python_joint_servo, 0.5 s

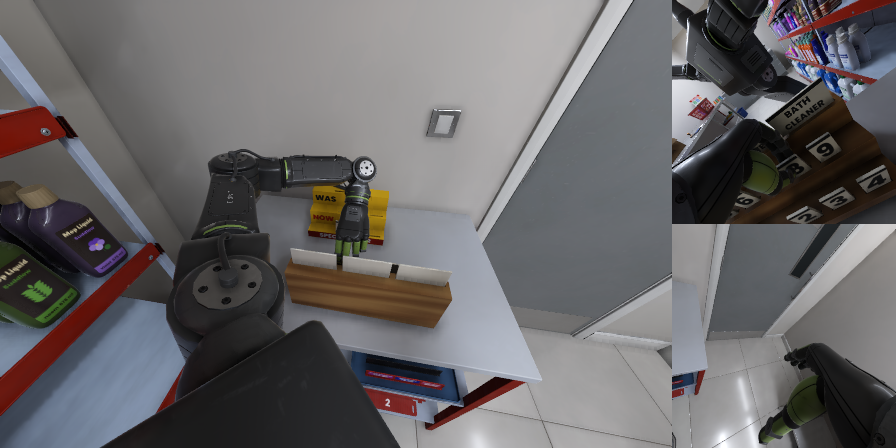R joints 145 51 -94 100 -77 98 -130, 406 -228 500, 0 0 -100, 100 0 0, 96, tips 15 -12 123, 21 106 124, 4 106 125, -13 107 122, -28 104 102. L joints 78 79 -87 94 130 -105 -116, 294 379 132, -15 -14 -98, 68 70 -21, 12, tips 15 -33 124, 23 -61 125, 7 -60 126, -10 -40 66, -21 -39 59. Torso joints 453. Base. Head 57 41. Camera 68 72 579, 41 63 -66, 84 -55 0
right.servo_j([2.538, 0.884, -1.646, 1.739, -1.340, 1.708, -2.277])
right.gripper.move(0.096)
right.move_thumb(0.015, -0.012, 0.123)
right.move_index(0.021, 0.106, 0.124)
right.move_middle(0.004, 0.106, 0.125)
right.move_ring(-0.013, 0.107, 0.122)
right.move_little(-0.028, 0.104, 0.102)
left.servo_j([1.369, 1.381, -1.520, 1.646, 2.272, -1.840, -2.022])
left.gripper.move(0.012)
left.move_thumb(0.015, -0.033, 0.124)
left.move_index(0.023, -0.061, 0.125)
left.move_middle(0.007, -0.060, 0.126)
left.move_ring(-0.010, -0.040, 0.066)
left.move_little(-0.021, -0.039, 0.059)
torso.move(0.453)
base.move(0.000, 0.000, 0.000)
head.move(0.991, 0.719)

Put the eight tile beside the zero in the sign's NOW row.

left.servo_j([1.362, 1.379, -1.522, 1.647, 2.268, -1.832, -2.027])
left.gripper.move(0.001)
left.move_thumb(0.014, -0.037, 0.124)
left.move_index(0.023, -0.053, 0.125)
left.move_middle(0.006, -0.054, 0.125)
head.move(0.989, 0.719)
